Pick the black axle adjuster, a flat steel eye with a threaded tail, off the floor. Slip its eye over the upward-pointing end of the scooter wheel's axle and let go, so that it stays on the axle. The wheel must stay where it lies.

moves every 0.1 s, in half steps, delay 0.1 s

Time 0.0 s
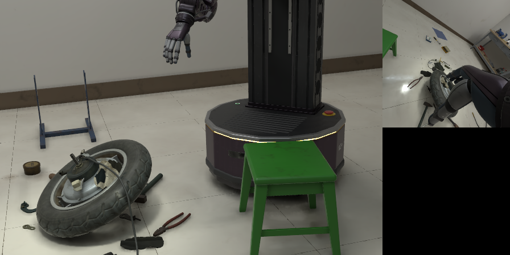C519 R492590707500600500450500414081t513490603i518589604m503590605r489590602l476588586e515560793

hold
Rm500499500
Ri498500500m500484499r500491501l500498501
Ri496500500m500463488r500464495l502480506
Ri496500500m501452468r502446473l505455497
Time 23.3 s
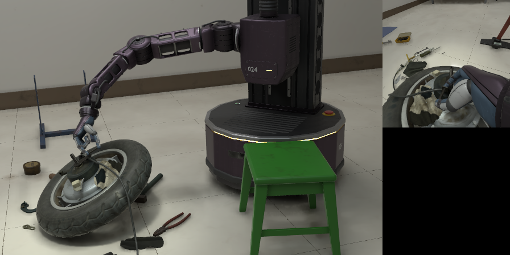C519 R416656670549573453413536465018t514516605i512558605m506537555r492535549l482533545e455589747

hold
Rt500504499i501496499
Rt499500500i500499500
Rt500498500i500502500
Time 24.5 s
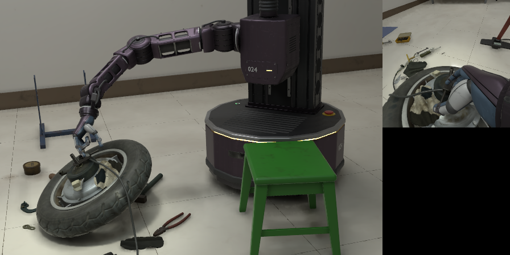C519 R416654670549573453413536465033t513508605i512571606m506537561r492534553l482533548e455589747

R507444506l500500501
R523436517l500500501
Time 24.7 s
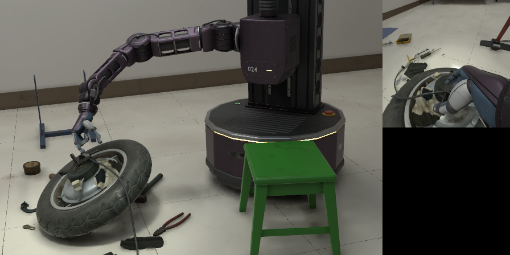C519 R415650670549574453413536465033t513508605i512571606m506537562r492534554l482532549e454587747

R538438527r500500501
R545444530
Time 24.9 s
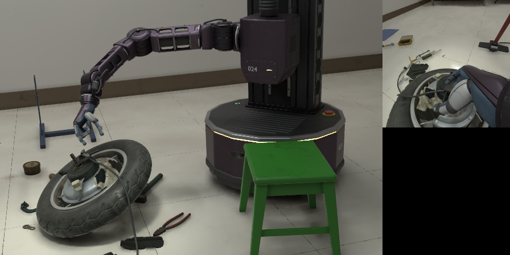C519 R419642673549574453413535465033t513508605i512571606m506537562r492534555l482532550e454581755

R547452529r500499501
R543464525
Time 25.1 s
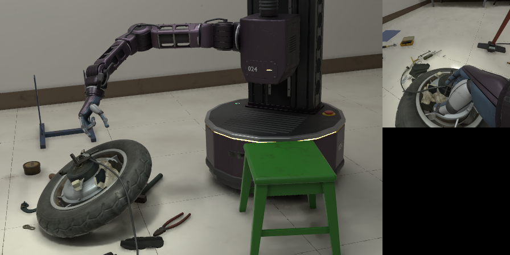C519 R423638675549574453413535465033t513508605i512571606m506537562r492534555l482532550e455580759

R532476518
R519488510
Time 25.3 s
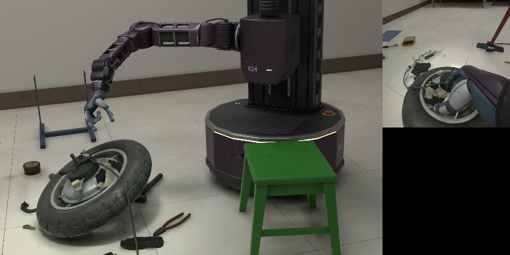C519 R427635678549574453413535465033t513508605i512571606m506537562r492534556l482532550e456579764

R508494504
hold
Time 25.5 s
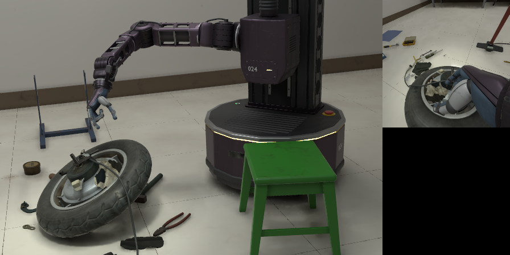C519 R428634679549574453413535465033t513508605i512571606m506537562r492533556l482532550e456579767

hold
hold
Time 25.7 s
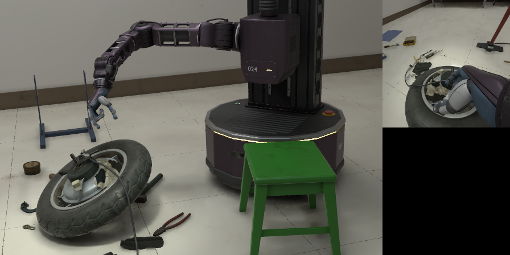C519 R428634679549573453413536465033t513508605i512571606m506537562r492533556l482532550e456579767

hold
hold
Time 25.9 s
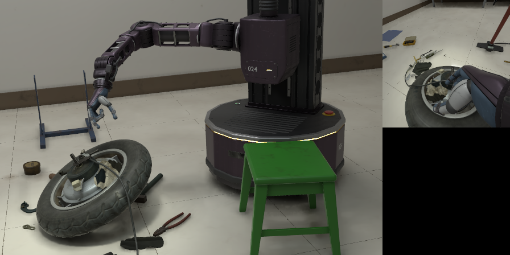C519 R428634679549573453413536465033t513508605i512571606m506537562r492533556l482532550e456579767

hold
hold
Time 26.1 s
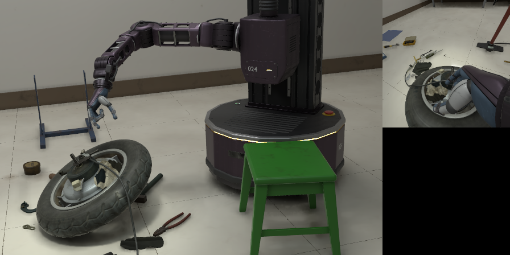C519 R428634679549573453413536465033t513508605i512571606m506537562r492533556l482532550e456579767

hold
hold
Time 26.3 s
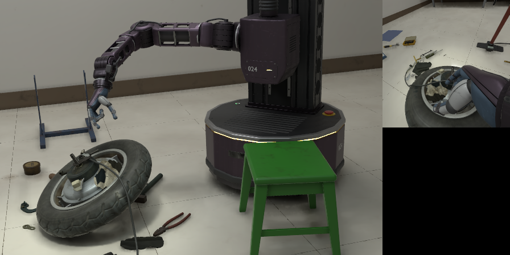C519 R428634679549573453413536465033t513508605i512571606m506537562r492533556l482532550e456579767

done
